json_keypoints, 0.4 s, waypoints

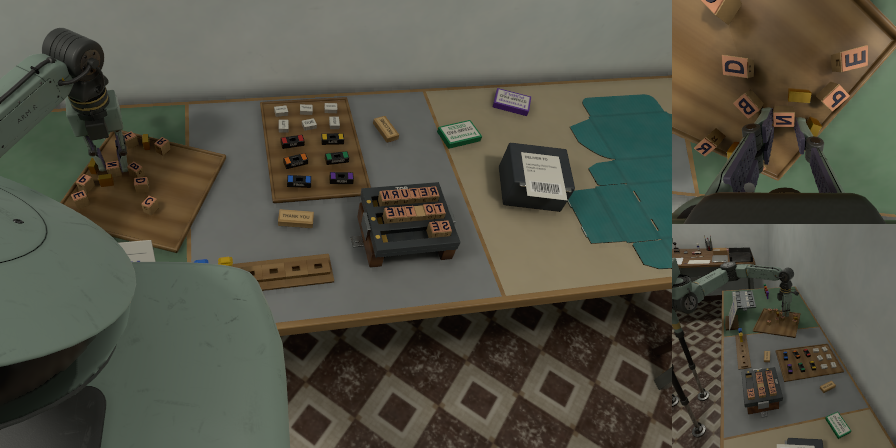R 767 109 31, 0 0 -100, -21 98 0, 27. Base. Camera -33 -188 865, 59 -12 -80, -11 -99 7
{"arm": {"points": [766.6, 109.3, 150.7, 772.0, 85.9, 30.8, 761.9, 132.3, 30.7]}, "base": [0.0, 0.0, 0.000]}

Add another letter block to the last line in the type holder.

{"arm": {"points": [757.7, 107.1, 157.6, 762.9, 83.7, 37.6, 752.7, 130.0, 37.5]}}
